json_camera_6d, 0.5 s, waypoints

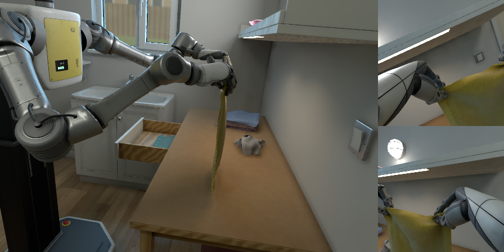R 119 -129 834, 40 38 84, 89 -37 -26, 0, tips 18 46 134, 27 58 136, 4 52 136, -11 46 129. L 147 -196 1031, 38 92 0, -89 37 25, 0, tips 17 -42 135, 26 -54 136, 4 -52 135, -11 -51 132. Base. Camera 1363, 8 -94 -33
{"right": {"position": [0.119, -0.129, 0.834], "rotation": [-0.208, -0.849, 0.486, 0.895, -0.366, -0.257], "gripper": 0.000, "thumb": [0.018, 0.046, 0.134], "index": [0.027, 0.058, 0.136], "middle": [0.004, 0.052, 0.136], "ring": [-0.011, 0.046, 0.129]}, "left": {"position": [0.147, -0.196, 1.031], "rotation": [-0.234, 0.095, -0.968, -0.895, 0.369, 0.253], "gripper": 0.000, "thumb": [0.017, -0.042, 0.135], "index": [0.026, -0.054, 0.136], "middle": [0.004, -0.052, 0.135], "ring": [-0.011, -0.051, 0.132]}, "base": [0.000, 0.000, 0.000]}

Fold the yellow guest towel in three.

{"right": {"position": [0.119, -0.127, 0.834], "rotation": [-0.208, -0.849, 0.486, 0.894, -0.366, -0.257], "gripper": 0.000, "thumb": [0.022, 0.079, 0.117], "index": [0.020, 0.037, 0.126], "middle": [0.006, 0.041, 0.129], "ring": [-0.011, 0.047, 0.129]}, "left": {"position": [0.147, -0.195, 1.032], "rotation": [-0.234, 0.095, -0.967, -0.894, 0.369, 0.253], "gripper": 0.000, "thumb": [0.022, -0.078, 0.118], "index": [0.020, -0.033, 0.126], "middle": [0.005, -0.043, 0.130], "ring": [-0.011, -0.052, 0.132]}, "base": [0.000, 0.000, 0.000]}
